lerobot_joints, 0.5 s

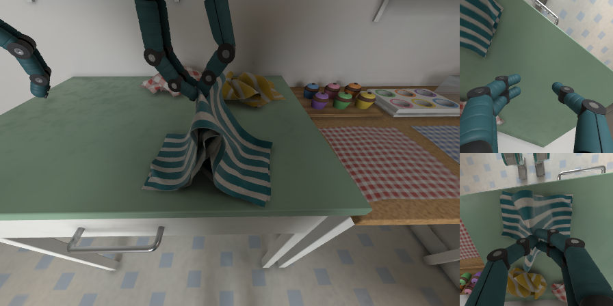R joints 114 28 -98 94 109 -69 -3, 395 42 961, 0 -3 -100, 6 100 -3, 0, tips 0 -6 144, 12 6 144, -12 5 146. L joints 99 86 -100 120 93 -67 -7, 400 310 955, 9 1 -100, -50 86 -4, 50, tips 0 34 146, 12 -33 147, -12 -33 147. Torso joints 487. Base. Head 0 46. Camera 189 0 1045, 70 0 -72, 0 -100 0
{"right_j1.pos": 114.2, "right_j2.pos": 27.5, "right_j3.pos": -98.1, "right_j4.pos": 93.8, "right_j5.pos": 109.0, "right_j6.pos": -68.8, "right_j7.pos": -3.4, "right_grip.pos": 0, "right_thumb_x.pos": 0.0, "right_thumb_y.pos": -6.5, "right_thumb_z.pos": 144.1, "right_index_x.pos": 11.5, "right_index_y.pos": 5.5, "right_index_z.pos": 144.5, "right_middle_x.pos": -11.5, "right_middle_y.pos": 5.4, "right_middle_z.pos": 145.9, "left_j1.pos": 99.2, "left_j2.pos": 85.9, "left_j3.pos": -99.6, "left_j4.pos": 120.2, "left_j5.pos": 93.0, "left_j6.pos": -66.9, "left_j7.pos": -6.9, "left_grip.pos": 40, "left_thumb_x.pos": 0.0, "left_thumb_y.pos": 34.3, "left_thumb_z.pos": 145.6, "left_index_x.pos": 11.5, "left_index_y.pos": -33.0, "left_index_z.pos": 146.7, "left_middle_x.pos": -11.5, "left_middle_y.pos": -33.4, "left_middle_z.pos": 146.6, "t1.pos": 486.9, "forward.pos": 0.0, "left.pos": 0.0, "turn_left.pos": 0.0, "pan.pos": -0.1, "tilt.pos": 45.9}

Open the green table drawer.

{"right_j1.pos": 117.7, "right_j2.pos": 29.2, "right_j3.pos": -96.1, "right_j4.pos": 91.0, "right_j5.pos": 113.4, "right_j6.pos": -73.0, "right_j7.pos": -7.3, "right_grip.pos": 0, "right_thumb_x.pos": 0.0, "right_thumb_y.pos": 11.8, "right_thumb_z.pos": 133.6, "right_index_x.pos": 11.5, "right_index_y.pos": -5.8, "right_index_z.pos": 139.1, "right_middle_x.pos": -11.5, "right_middle_y.pos": -10.5, "right_middle_z.pos": 137.8, "left_j1.pos": 99.3, "left_j2.pos": 86.0, "left_j3.pos": -99.5, "left_j4.pos": 120.4, "left_j5.pos": 93.0, "left_j6.pos": -67.0, "left_j7.pos": -6.8, "left_grip.pos": 40, "left_thumb_x.pos": 0.0, "left_thumb_y.pos": 34.9, "left_thumb_z.pos": 145.5, "left_index_x.pos": 11.5, "left_index_y.pos": -32.9, "left_index_z.pos": 146.6, "left_middle_x.pos": -11.5, "left_middle_y.pos": -33.3, "left_middle_z.pos": 146.7, "t1.pos": 486.6, "forward.pos": 0.1, "left.pos": 0.2, "turn_left.pos": 0.0, "pan.pos": -0.1, "tilt.pos": 45.8}
